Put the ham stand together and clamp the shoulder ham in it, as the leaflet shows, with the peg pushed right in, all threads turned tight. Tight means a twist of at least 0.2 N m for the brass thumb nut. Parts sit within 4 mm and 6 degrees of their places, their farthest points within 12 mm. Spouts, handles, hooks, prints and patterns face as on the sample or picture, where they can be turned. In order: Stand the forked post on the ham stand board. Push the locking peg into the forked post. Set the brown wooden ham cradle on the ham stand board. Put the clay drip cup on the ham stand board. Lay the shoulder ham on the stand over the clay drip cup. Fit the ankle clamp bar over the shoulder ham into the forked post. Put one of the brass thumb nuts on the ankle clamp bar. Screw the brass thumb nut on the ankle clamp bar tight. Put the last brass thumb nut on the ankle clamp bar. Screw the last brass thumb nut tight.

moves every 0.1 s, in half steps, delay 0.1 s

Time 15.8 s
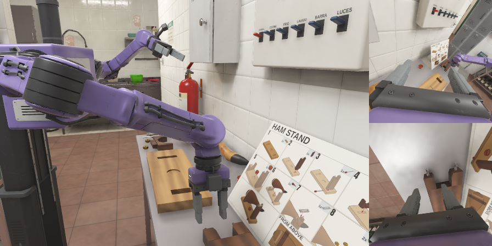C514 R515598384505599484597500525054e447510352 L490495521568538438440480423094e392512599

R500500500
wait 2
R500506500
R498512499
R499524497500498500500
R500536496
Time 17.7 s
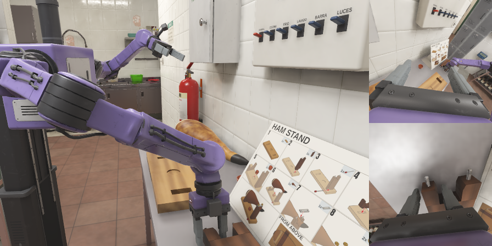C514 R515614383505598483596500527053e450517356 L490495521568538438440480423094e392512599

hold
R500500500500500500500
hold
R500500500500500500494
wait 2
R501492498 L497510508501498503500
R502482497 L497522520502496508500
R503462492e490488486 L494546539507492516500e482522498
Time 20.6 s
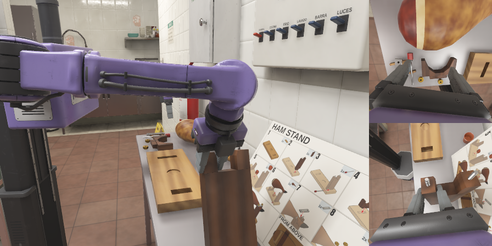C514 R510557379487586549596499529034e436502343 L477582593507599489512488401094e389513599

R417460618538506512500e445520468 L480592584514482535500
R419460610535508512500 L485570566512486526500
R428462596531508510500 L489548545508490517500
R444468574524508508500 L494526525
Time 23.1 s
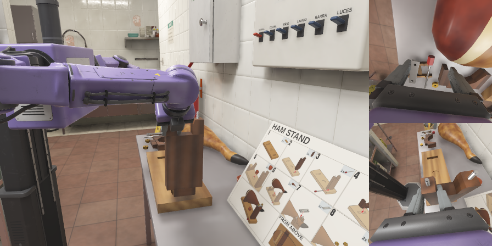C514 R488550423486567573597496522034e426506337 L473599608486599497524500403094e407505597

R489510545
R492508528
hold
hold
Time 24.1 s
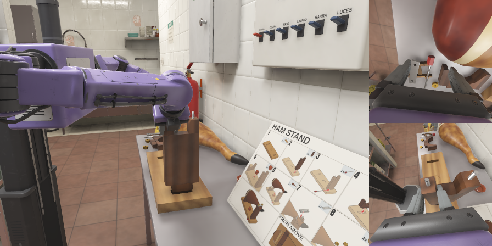C514 R486553433487566573597495522034e429507339 L473599608486599497524500403094e407505597

R498508499
R499512497
R499516497
R499514497
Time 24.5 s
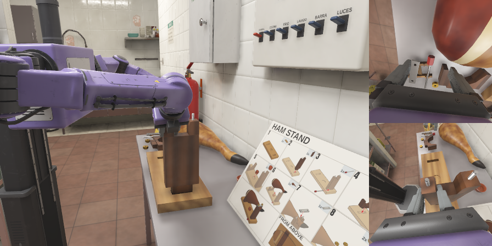C514 R485554433487566574597495522034e429507339 L473599608486599497524500403094e407505597

R498510499
hold
hold
hold
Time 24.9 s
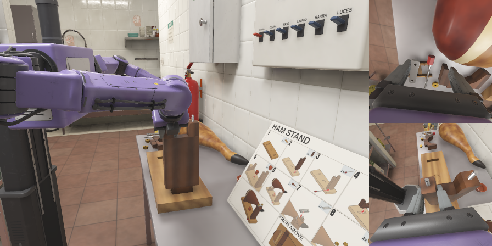C514 R485555433487566574597494522034e429507339 L473599608487599497524500403094e407505597

hold
R502512501
R502518501 L500500500
R502528501
R502538501
R503542502
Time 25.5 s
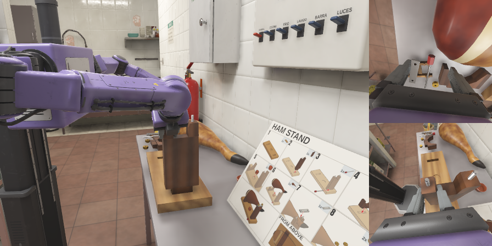C514 R485556432487566574597494522034e429507339 L473598608487599497524500403094e407505597

R503540502
R502534501
R502526501
R502520501
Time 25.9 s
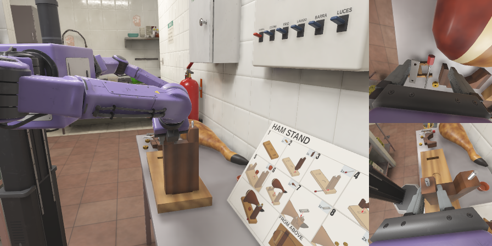C514 R485561432487566574597494522034e429509339 L473599608487599497524500403094e407505597

hold
hold
R500506500
R500502500500500500520
R500500500
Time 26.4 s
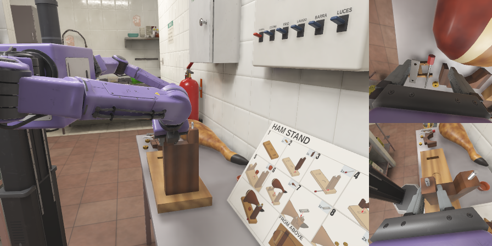C514 R485561432487566574597494522034e429509339 L473599608487599496524500403094e407505597

hold
hold
hold
hold
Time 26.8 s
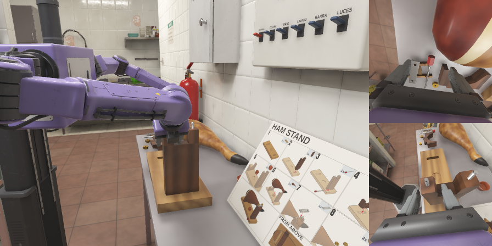C514 R485561433487566574597494522054e429509339 L473599608486599497524500403094e407506597

R500500500
hold
hold
hold
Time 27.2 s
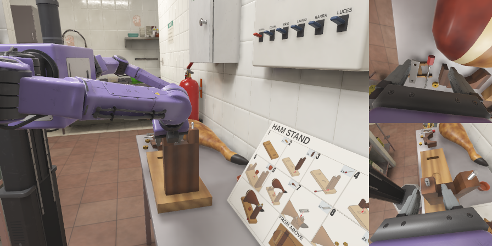C514 R485561433487566574597494522054e429509339 L473599608486599497524500403094e407505597

R499492494
R501484487 L500500500500500500460
R505470473501500498500 L501500498500500500460
R510462461 L499500497500500500460
R518466445504502498500 L498500499500500500484
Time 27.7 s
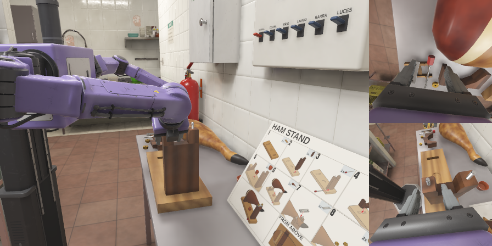C514 R485560431487566574597494522054e428508338 L473599608486599496524500403073e407505597

R526484436506502499500 L498498499
R535522437507502497500
R541556446506502499500
R542590467503502502500
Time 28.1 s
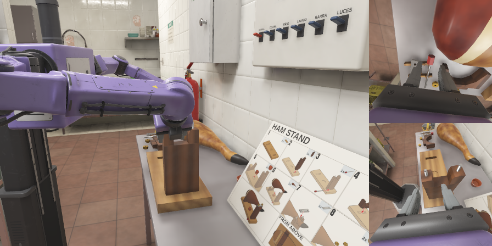C514 R489556422489564576597492521054e424507337 L473599608486599496524500403042e407505597

R543610487500502504500e543538525
R536624506496500507500e559540534
R529630518493498507500e560542540
R519624522491498506500e556544542
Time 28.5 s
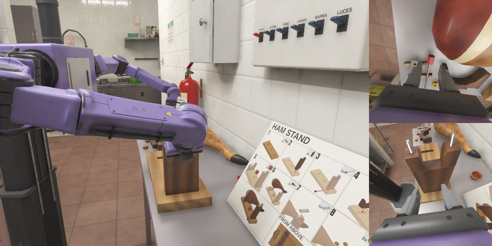C514 R495571418488563576598493521054e430512340 L473598608486599497524500403042e407505597

R514610523491498506500e548538540 L500500500
R507586519492498505500
R504560512493500503500
R500532507496500502500
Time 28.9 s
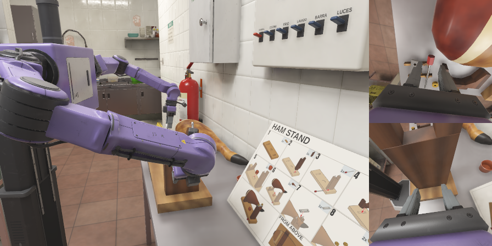C514 R498589421484566574597498522054e439518346 L473599608486599496524500403042e407506597

R501516503
hold
hold
hold
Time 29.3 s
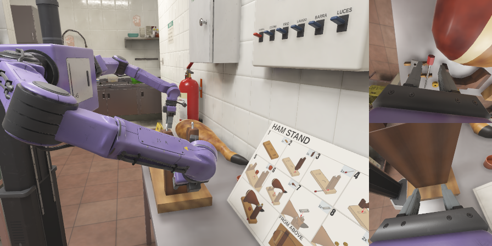C514 R498593422483567573597500522054e440520348 L473599608486599496524500403042e407506598

hold
L500506500
L498512499
L498524499
L497536501
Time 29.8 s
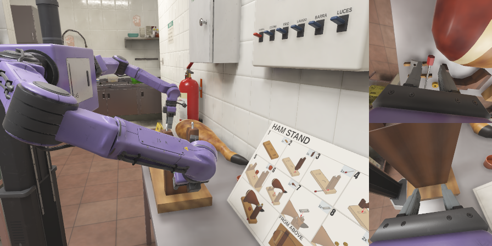C514 R498593422484567572597500522054e440520348 L473599608486599496524500403042e407506597

L496552500501498498500
L496560500
L496562500
L497554498
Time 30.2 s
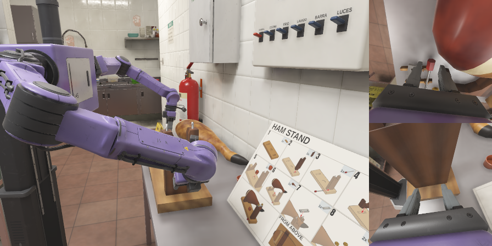C514 R498593422484567572597500522054e440520348 L472607608487599497525500403042e410506597

L498542499
L498528499
L500516500
hold
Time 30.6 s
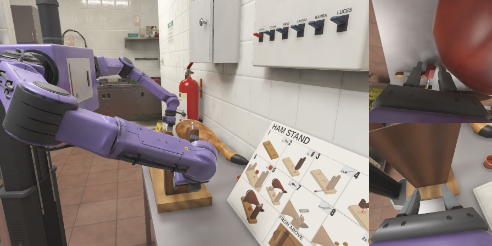C514 R498593422484567572597500522054e440520348 L472614608487599497525500403042e414508596

hold
hold
L500500500500500500460
hold
hold
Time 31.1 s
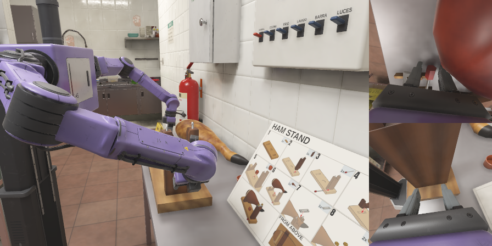C514 R498593422484567572597500522054e440520348 L472615608487599497525500403036e415508595

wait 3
L498492499
L498486499
Le488506504
Le486516503
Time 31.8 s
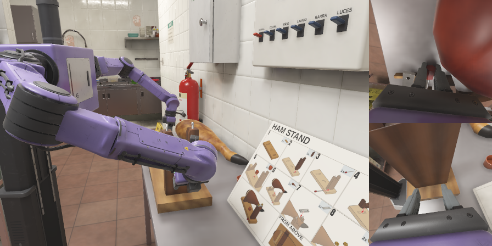C514 R498593422484567572597500522054e440520348 L472614608487599497525500403022e414508596

Re500498500 Le483524504
L501496498e479528503
Le479532503
Le482526503
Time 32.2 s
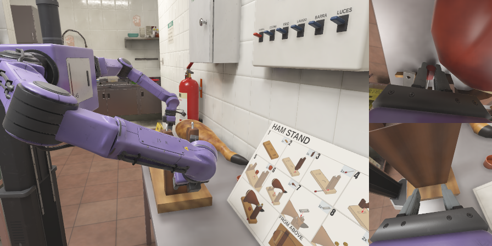C514 R498593422484567573597500522054e440520348 L472613607487599497525500403022e412510596

L499498502
Le486522500
hold
Le488522500
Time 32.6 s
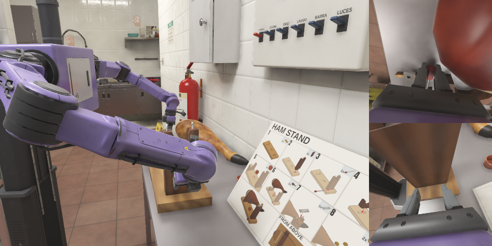C514 R498593422484567572597500522054e440520348 L472613608487599497525500403022e409514597

R498500499500500500460 L498494499
R498500499500500500460 L499476497501502503500
R498498499500500500471 L500454496501506503500
L501430487502514501500
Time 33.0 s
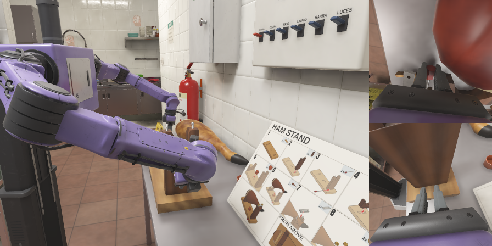C514 R498593422484567572597500522014e440520348 L472612608487599497525500403022e407516597

L502414478502524501500
L503406462504534500500
L503406450504542500500
L499410438504548500500
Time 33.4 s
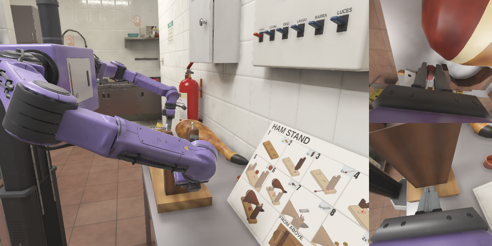C514 R498593422484567572597500522003e440519348 L473601605487599499514501401022e403512598

R500500500 L495416429504550500500
L489422415503550502500
L486430409503550502500
L480436400503550502500
